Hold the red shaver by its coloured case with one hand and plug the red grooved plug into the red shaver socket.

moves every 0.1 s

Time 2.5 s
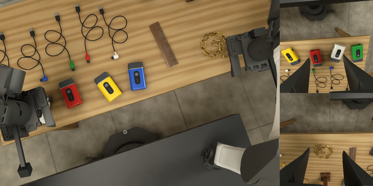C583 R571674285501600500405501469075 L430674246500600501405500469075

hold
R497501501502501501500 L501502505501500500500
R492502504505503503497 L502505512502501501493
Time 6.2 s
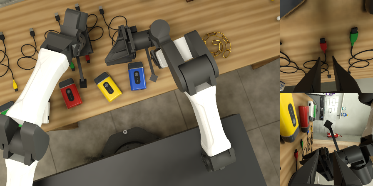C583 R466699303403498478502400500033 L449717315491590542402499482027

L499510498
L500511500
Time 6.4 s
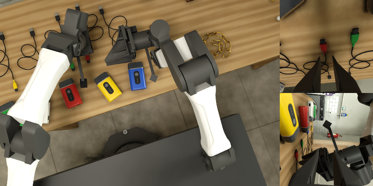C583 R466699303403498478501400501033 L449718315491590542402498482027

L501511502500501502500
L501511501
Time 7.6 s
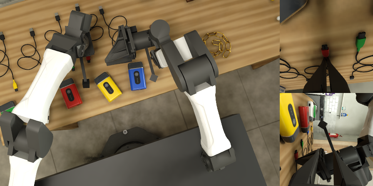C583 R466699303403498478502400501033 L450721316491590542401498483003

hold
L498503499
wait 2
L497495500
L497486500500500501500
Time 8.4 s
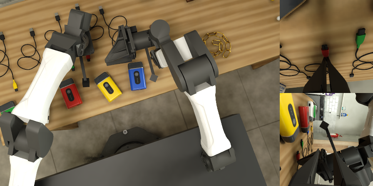C583 R466699303403498478502400501033 L450718317491590542402498483003

L502468496503496491500
L504468500506494486500
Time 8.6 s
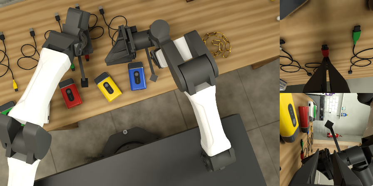C583 R466699303403498478502400501033 L449714316492590543402500482003

L505475502509492478500
L507480506514490471500
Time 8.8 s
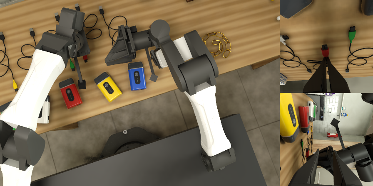C583 R466699303403498478502400501033 L449711314495590543402504480003

L509483507517489465500
L513481509520488460500
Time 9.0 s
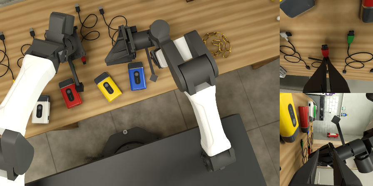C583 R466699303403498478502400501033 L447710311504589546405518474003

L516478513522489456500
L518473516523491453500
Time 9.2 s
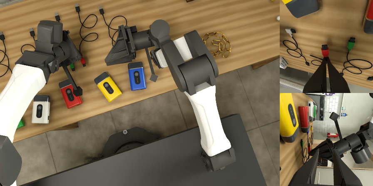C583 R466699303403498478502400501033 L447710309515584552411535469003

L518470517523494451500
L518466516524497451500
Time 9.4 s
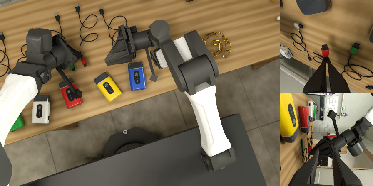C583 R466699303403498478502400501033 L447710309527576559422553467003

R497501500500500500500 L517465513523500450500
R492500501501501500500 L516463509522504451500
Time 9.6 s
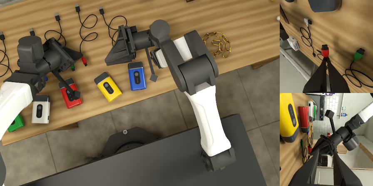C583 R465699303403498478502400501033 L448709309540565565436570470003

R485499502501503500500 L515459506522509451500
R478497503502504501500 L514458501521514453500
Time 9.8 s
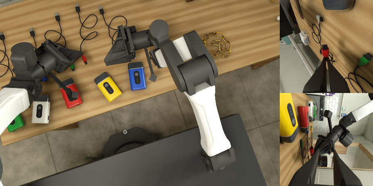C583 R465698303403498477502400500033 L449708310549553569448581474003

R472496503503505501500 L513457496520518457500
R470495504503506501500 L511457492519520463500
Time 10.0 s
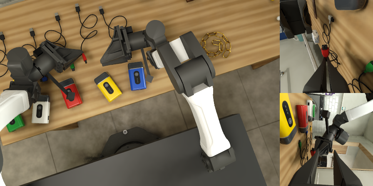C583 R462698303403498478502400499033 L449705311561537570465592482003

R474497504 L509462489516519471500
R480498505502505500500 L507467489513517479500
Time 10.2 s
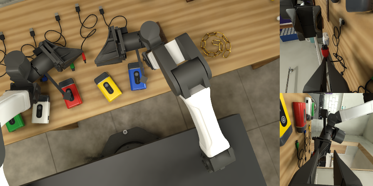C583 R458697302402498479503400498033 L450702310571521568480598491003

R487498505 L505475490
L503483492506509492500
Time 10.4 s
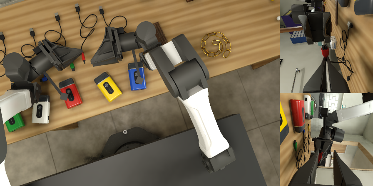C583 R454697303402498481503400497033 L451698309578508562491600499003

R496499504 L502489494
hold
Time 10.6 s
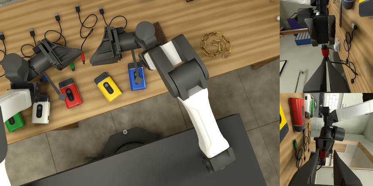C583 R454697303402498482503400497033 L452696308580505560493600501003

hold
hold
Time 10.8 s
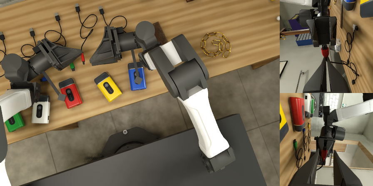C583 R454697303402498482503400497033 L452695308580504559494600502003

R498501503500501500500
R497503504499501499497
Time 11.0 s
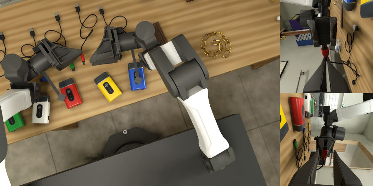C583 R453697303402498482503400497033 L452695308581504559494600502003

R494504507
R490506510498502498500
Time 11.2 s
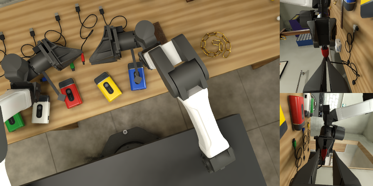C583 R453697304402498482503400496030 L452695308581504559494600502003

R487507511
R484507511497503497500
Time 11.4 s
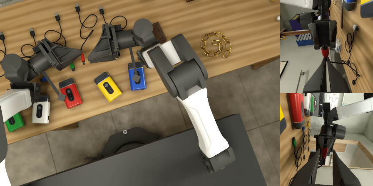C583 R451697305402498482503400496030 L452695308581504559494600502003

R484506509
R485506506
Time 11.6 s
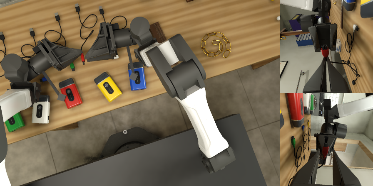C583 R449698306402499483502400497030 L452695308581504559494600502003

R488506504
R491506503
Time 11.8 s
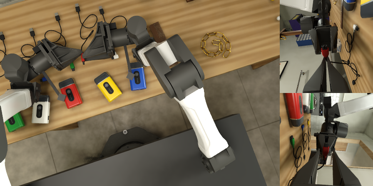C583 R447698306401499483501400498030 L452695308581504559494600502003

hold
hold
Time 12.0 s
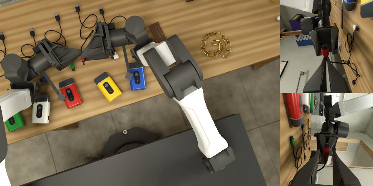C583 R446698307401499483501400498030 L452695308581504559494600502003

hold
R498503501500502499470
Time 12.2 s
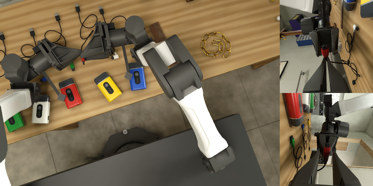C583 R446698307401500484501400499030 L452695308581504559494600502003

hold
hold
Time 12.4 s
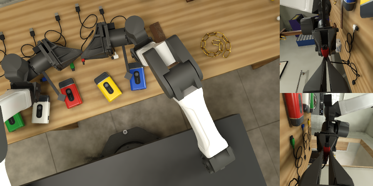C583 R446698307401500484501400499012 L452695308581504559494600502003

hold
R499503502
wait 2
L500498499501501499510
